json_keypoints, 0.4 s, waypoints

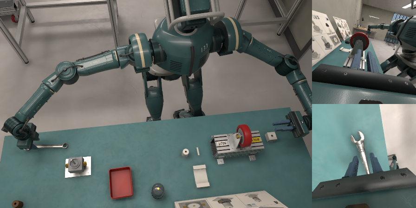R 246 -779 40, 0 0 -100, -97 24 0, 34. L 490 307 177, -12 -99 3, -99 12 -2, 17. Base. Camera 778 -345 1204, -45 14 -88, 25 97 2
{"right": {"points": [245.1, -779.9, 160.2, 271.6, -786.0, 40.3, 219.6, -773.0, 40.2]}, "left": {"points": [504.8, 425.8, 174.2, 471.9, 308.9, 177.0, 508.8, 304.5, 177.6]}, "base": [0.0, 0.0, 0.000]}

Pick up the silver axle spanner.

{"right": {"points": [246.0, -778.2, 156.3, 268.5, -783.2, 36.4, 224.3, -772.2, 36.2]}, "left": {"points": [504.4, 424.8, 173.6, 471.3, 308.0, 177.3, 508.2, 303.5, 177.7]}, "base": [-0.3, -0.2, 0.000]}
